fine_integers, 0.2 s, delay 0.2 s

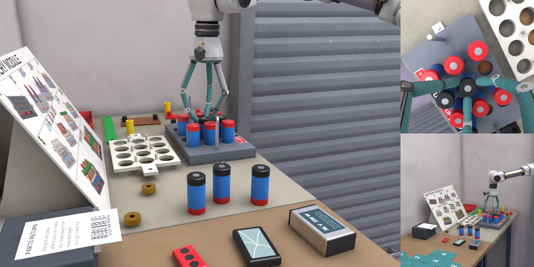R 614 -328 82, 2 -2 -100, 64 -77 3, 31, tips 0 -21 198, 19 12 199, -19 11 199. Base. Camera 739 512 320, -13 -94 -31, -99 13 -1
61437,-32791,8197,29296,10674,280,3057,0,-2091,19810,1917,1173,19934,-1852,1124,19880,0,0,0

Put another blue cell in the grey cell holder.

60327,-26795,13996,29234,10935,101,3808,0,-2520,19907,2320,1326,19931,-2262,1276,19879,7,-10,1
